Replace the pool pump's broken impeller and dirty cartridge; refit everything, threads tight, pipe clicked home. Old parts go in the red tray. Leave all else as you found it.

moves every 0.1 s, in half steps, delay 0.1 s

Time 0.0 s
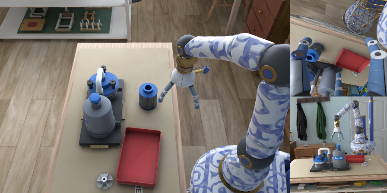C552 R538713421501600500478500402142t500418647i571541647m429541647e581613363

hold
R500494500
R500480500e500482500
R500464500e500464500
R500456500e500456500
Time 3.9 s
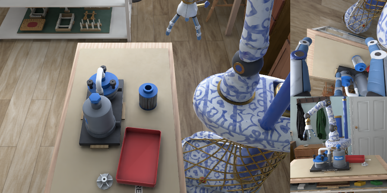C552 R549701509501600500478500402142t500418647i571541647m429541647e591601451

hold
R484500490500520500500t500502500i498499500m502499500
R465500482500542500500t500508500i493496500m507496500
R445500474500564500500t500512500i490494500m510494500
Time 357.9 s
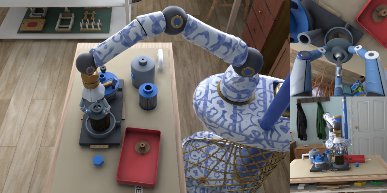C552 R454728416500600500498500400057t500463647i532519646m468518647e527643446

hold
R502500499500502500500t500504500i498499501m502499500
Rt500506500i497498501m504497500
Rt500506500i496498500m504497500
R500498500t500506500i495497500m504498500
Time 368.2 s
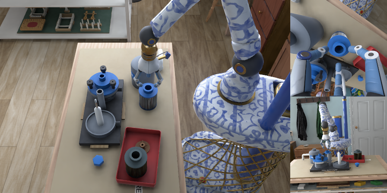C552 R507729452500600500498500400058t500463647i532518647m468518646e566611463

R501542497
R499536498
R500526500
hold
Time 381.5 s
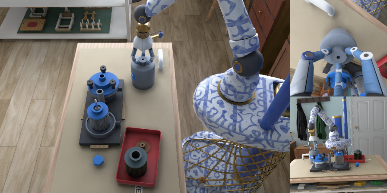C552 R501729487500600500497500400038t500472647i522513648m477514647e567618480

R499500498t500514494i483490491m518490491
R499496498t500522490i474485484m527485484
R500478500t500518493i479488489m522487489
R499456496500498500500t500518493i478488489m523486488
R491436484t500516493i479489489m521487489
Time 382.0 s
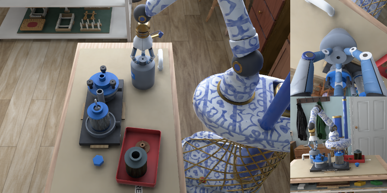C552 R501727487500600500497500400034t500474646i521512646m478513646e567618479

R481422466
R474416454t500519492i476488487m524485487
R471418449t500521491i474486485m526484484
R467418445t500523489i471485482m529482482
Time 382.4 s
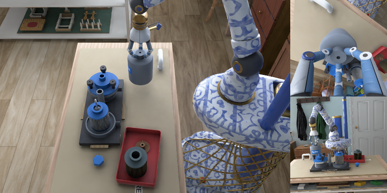C552 R497711480500600500497500400034t500474646i521512646m478513646e570613473

R469418443
R468422441
R464428436i472485483
R458438430
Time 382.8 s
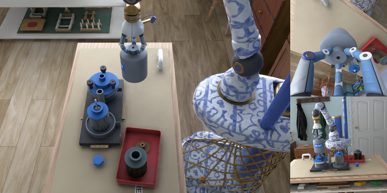C552 R490693468500600500497500400034t500475646i521512646m478513646e569611466

R455448426
R454454423
R455460420
R454460416
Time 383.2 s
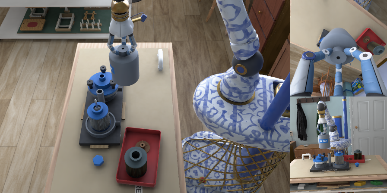C552 R480681452500600500497500400034t500475646i521512646m478513646e561613461

R452460419
R452466417
R452476417
R457488426
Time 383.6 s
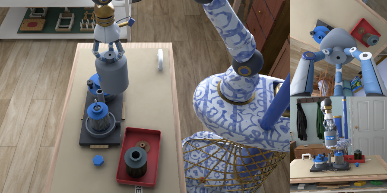C552 R469672430501600500497500400034t500475646i521512646m478513646e545622450

R462500435
R466514454
R470528472
R468546487
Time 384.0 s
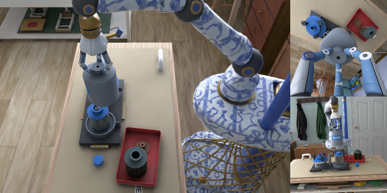C552 R461673418501600500497500400034t500475646i521512646m478513646e537629442

R467562494i471486483
R474576498
R487580498e491514524
R496580501
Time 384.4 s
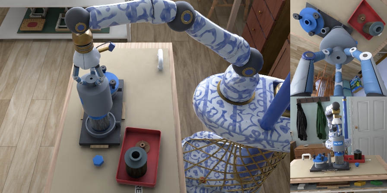C552 R454689416501600500497500400034t500475646i520512646m478513646e531636442

R499582503
R501566502
R502544499
R502520499
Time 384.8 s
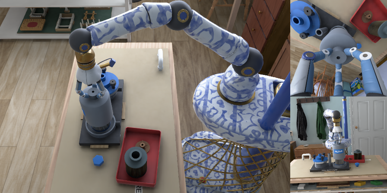C552 R454705416500600500497500400034t500475646i520512646m478513646e530638445

hold
R501496502
R501496502
hold
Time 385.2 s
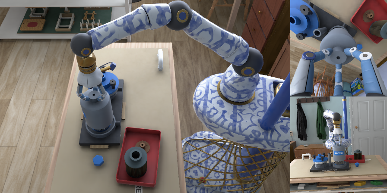C552 R454707416500600500497500400034t500475646i520512646m478513646e530638446

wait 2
R501502502
R501506504499500503500
R501508502
R502508499
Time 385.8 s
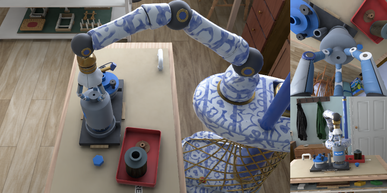C552 R454709417499600500497500400034t500475646i520512646m478513646e530637447

R502510499
R501508502
R501508502
R500510500
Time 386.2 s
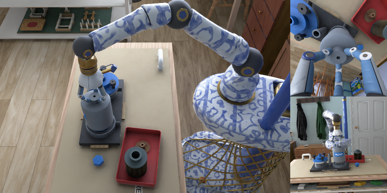C552 R454711417499600499497499400034t500475646i520512646m478513646e530638447

R500508500
R502508499
R502508499
R500508500
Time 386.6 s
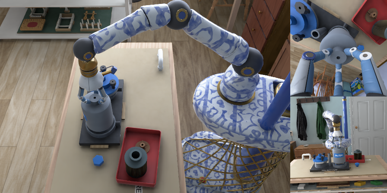C552 R455714416499600500498499400034t500475646i520512646m478513646e530639448

R500508500
R501508502
R501506502
R500504500
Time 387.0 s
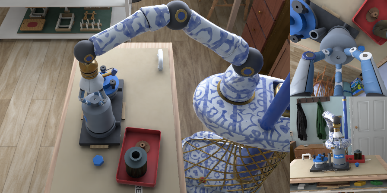C552 R454716417499600500497500400034t500475646i520512646m478513646e529639448

Ri471487483m530482481
hold
hold
hold
R502500499
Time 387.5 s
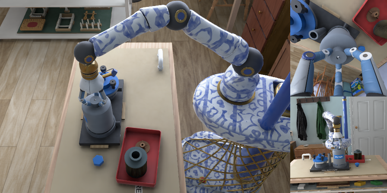C552 R454716417499600499497499400034t500475646i520513646m478513646e529639448

R500504500
R500506500
R500506500
R501508502
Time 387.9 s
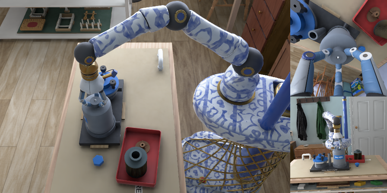C552 R454718416499600499497499400034t500475646i520513646m478513646e529640448

R501508502
R500508500
R500504500
R500498500
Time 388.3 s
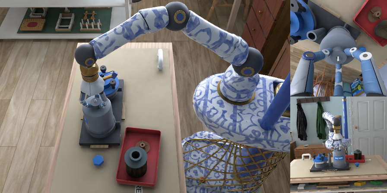C552 R454720417499600499497499400034t500475646i520513646m478513646e529640448

hold
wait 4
R500498500499502498500t499519492i475488487m526484485
R500500500t500508497i489495495m512493495
Rt500499500i500500501m500500501
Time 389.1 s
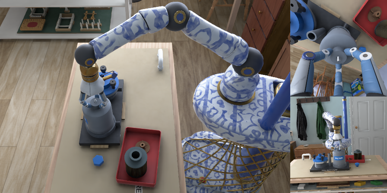C552 R454720417500600499497499400034t500475646i520513646m478513646e528641448

Rt500499500i501501500m499500500
Rt500498500i501501500m499500500
R502498499i501501499m499501499
R502478499t500496500i504502500m496502500
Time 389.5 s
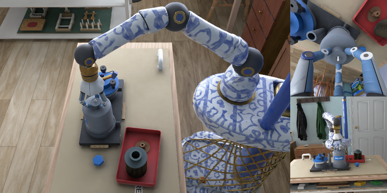C552 R454719417500600499497499400039t500472646i523514647m476514647e528641448

R500456500500498500500t500492500i508504500m493504499
R501442497
R501442491500496500500t500496500m496502500
R501456470500488500500
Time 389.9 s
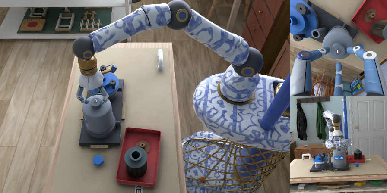C552 R455710416500600499498499400053t500465646i529517647m470518646e530638447

R502478447502480499500
R500502424502472499500
R502520409500464500500
R503538406500460500500
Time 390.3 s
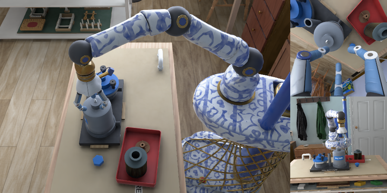C552 R455706403500600500515500401055t500464646i530518647m469518647e529639440

R502554411500460500500
R502570422500460500500
R502580430498460501500
R502586442498462501500
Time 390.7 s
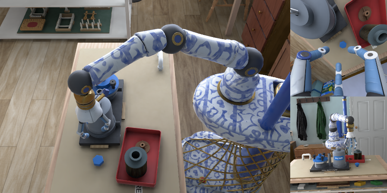C552 R456720384501600500545500411055t500464646i531518647m469518647e524648428

R502592453500462500500
R499596465501460502500
R499592477499464503500
R501572489498472501500
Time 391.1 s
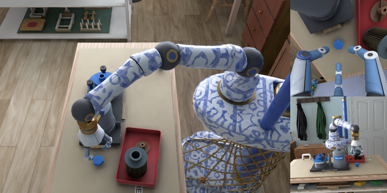C552 R456741374501600500570500428055t500464646i531518647m469518647e521660421

R501548496498480501500
R500524500
hold
R500500500
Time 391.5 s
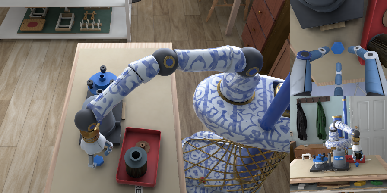C552 R456750374501600500578499437055t500464646i531518647m469518647e520666420

hold
R500502500
R499520503e495516504
R497538503e494528502
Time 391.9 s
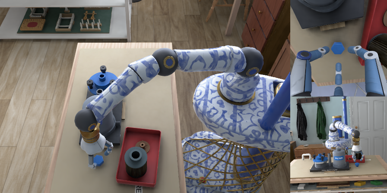C552 R456752374501600500578499437055t500464646i531518647m469518647e519668421

R496544501501498502500e497524497
R500538500e495522497
R502522499e496516499
Re500502500
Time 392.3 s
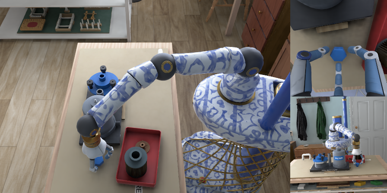C552 R456760374500600500578500438055t500464646i531518647m469518647e518672420

hold
hold
R500500500500502500500t500502500i498498500m503499500
Rt500504500i496497500m505498500
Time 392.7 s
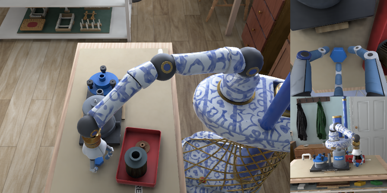C552 R456760374500600500578500437055t500464646i531518647m469518647e518673420

Ri496497500m504498500
R500498500t500504500i496498500m504497500
Rt500504500i496498500m504497500
Rt500504500i496498500m504497500
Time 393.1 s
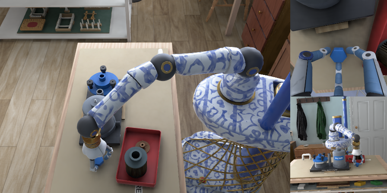C552 R456760374500600500578500437045t500469646i526515647m473515647e518673420

Rt500504500i496498500m504498500
Rt500504501i496498500m504498500
Rt500504501i496497500m505498500
R500496500t500502499i496497498m505497498
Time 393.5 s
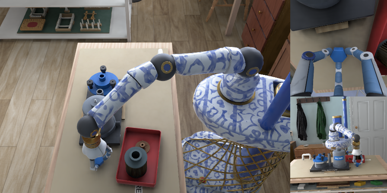C552 R456760374500600500578500437037t500473647i523513647m477513647e518673420

R501480502t500509495i486492493m514492493
R501458502t500517492i478488488m522487488
R501438502500498500500t500519492i476487487m523487487
R501426502t500518492
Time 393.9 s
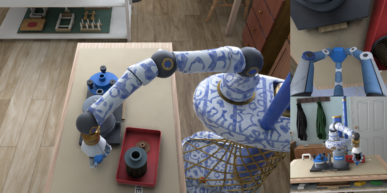C552 R456751374500600500578500437033t500475646i521512646m479512646e519667421

R500418506500492500500
R502414514500484500500
R502412525501470497500
R499412536501458497500
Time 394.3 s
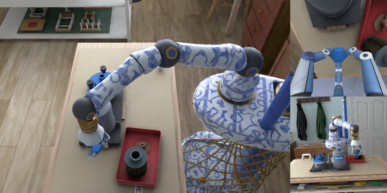C552 R456735376499600500583500445033t500475646i521512646m479512646e521660423

R499414549500452500500
R500418559500450500500
R500424565500450500500
R500430570502450499500e512472549
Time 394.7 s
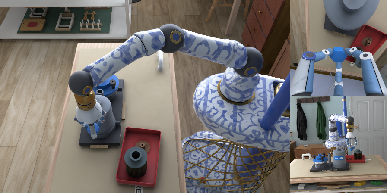C552 R455714389499600500599501484033t500475646i521512646m479512646e524647434

R500436576502450499500
R499442582499450498500
R499450580499452498500
R498458577502456499500
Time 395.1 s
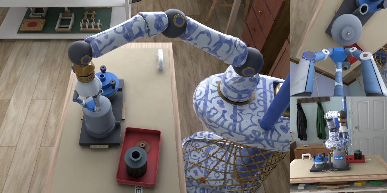C552 R455701407500600499598500521033t500475646i521512646m479512646e527642445

R499472561502466499500
R501484542500478500500e499508534
R500490519500488500500e494516525
R498498507
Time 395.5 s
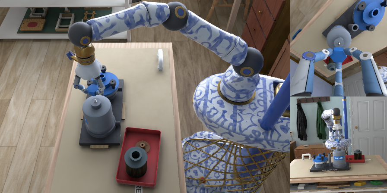C552 R455697416500600500592500539033t500475646i521512646m479512646e528642451

R500500500
hold
hold
hold
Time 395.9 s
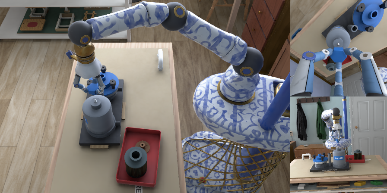C552 R454697417500600500592500540033t500475646i521512646m479512646e527643452

hold
R500512500
R500524500
R498532501
R498536501
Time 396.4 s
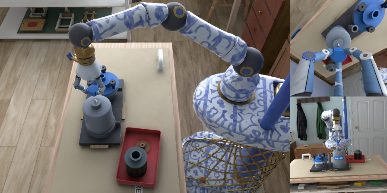C552 R454699417500600500592500540033t500475646i521512646m479512646e527644452

R498534501
R500526500
R500514500
hold
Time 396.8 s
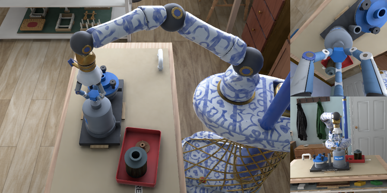C552 R454707417500600500592500540033t500475646i521512646m479512646e526646454

hold
hold
R501504502500502500500t500518492i477487487m523486487
R501506502
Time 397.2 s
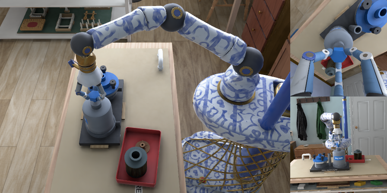C552 R454707417500600500592500539033t500475646i521512646m479512646e526646454

R500508500
R500508500
R500506500
R500502500500506500500
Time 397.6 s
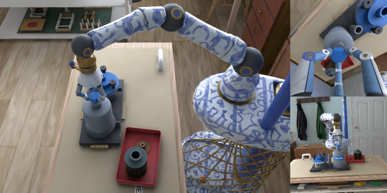C552 R454709417500600500592500539033t500475646i521512646m479512646e526646455

R501498502500530500500
R499498503500558500500
R499500503500584500500
R501500502500600500500e502492493
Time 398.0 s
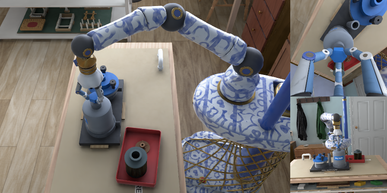C552 R454710416500600500600500509033t500475646i521512646m479512646e526645454

R500498500502608499500
R499498503502610499500
R501498502500608500500
R501500502500608500500
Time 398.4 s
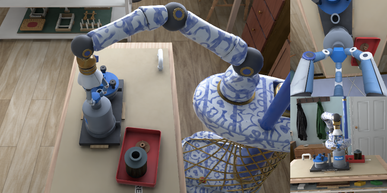C552 R454710416500600500575500434033t500475646i521512646m479512646e527643452

R501500502500610500500
R499498503500610500500e503492491
R499498503500612500500
R501500502500608500500
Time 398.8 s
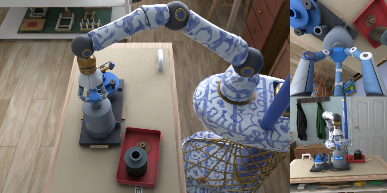C552 R454710416500600500500500400033t500475646i521512646m479513646e529640449

R501498502500608500500i476486486m523485486
R501498502500608500500
R501498502500608500500
R501498502500610500500
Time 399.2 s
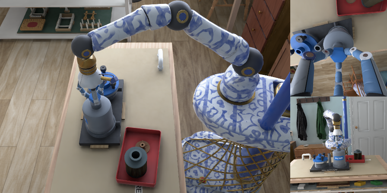C552 R454710416500600500426500432033t500475646i521512646m479512646e530638445

R501498502500610500500e503496489
R501498502500608500500
R501498502500608500500
R501498502500610500500
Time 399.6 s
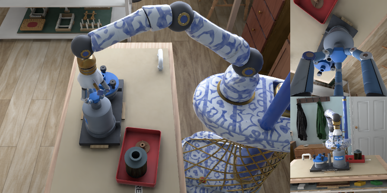C552 R454710417500600500400500509033t500475646i521512646m479512646e531636442

R501498502498610501500
R501498502498608501500
R501498502500610500500
R501498502502610499500
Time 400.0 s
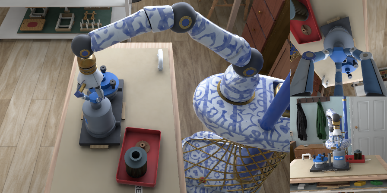C552 R454710417500600500449500586033t500475646i521511646m479512646e532634437

R501498502500610500500t500519491i476488487m522485487
R501498502500608500500e503494489
R501498502500608500500
R501498502500608500500
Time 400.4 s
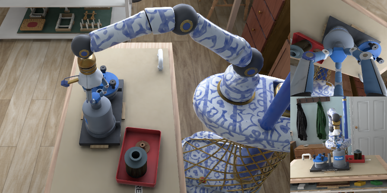C552 R454710417501600500519500598033t500475646i521512646m479511646e533634435

R501498502500610500500
R501498502500604500500
R501498502500584500500
R501498502500560500500
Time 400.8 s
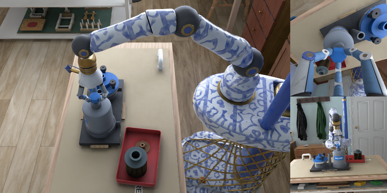C552 R454710417500600500584500555033t500475646i520512646m478511646e534633431

R501500502502548499500
R501502502502546499500e502506461
R501502502499546498500e506514427
R501502502500544500500i479486487m525487486e504526408
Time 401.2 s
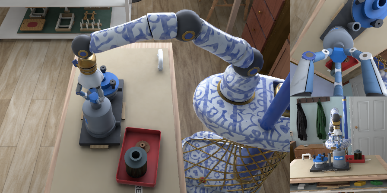C552 R454710417501600500598500519033t500475646i520512646m478511646e534633426

R501504502502542499500e502546403
R499502503502538499500e498560410
R498500501501522502500e497542444
hold
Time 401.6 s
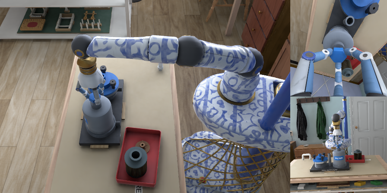C552 R454710417500600500599500489033t500475645i520512646m479512646e535642406

hold
Rt500518492i478486488m523486487
Rt500509497i489493495m511493495
R500500500500496500500t500499500i499500500m500500501
Ri501500500m499500500
